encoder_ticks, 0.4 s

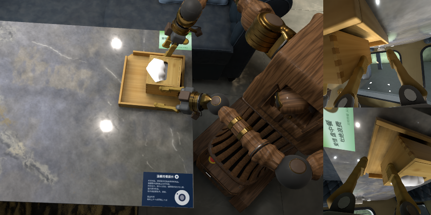R joints 109 123 85 142 79 88 -115, 243 -480 80, 32 -12 -94, 70 70 15, 49. L joints 87 -18 77 83 21 39 -94, 394 -348 77, 43 -80 -41, 86 51 -9, 49. Torso joints 238. Camera 743 -56 1024, -31 -25 -92, -73 68 6
3286,3452,3011,3669,2945,3047,735,49,3041,1840,2919,2988,2288,2496,978,49,238

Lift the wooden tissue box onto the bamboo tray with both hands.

3279,3469,2986,3670,2926,3017,721,50,3002,1846,2929,2983,2269,2489,953,50,237
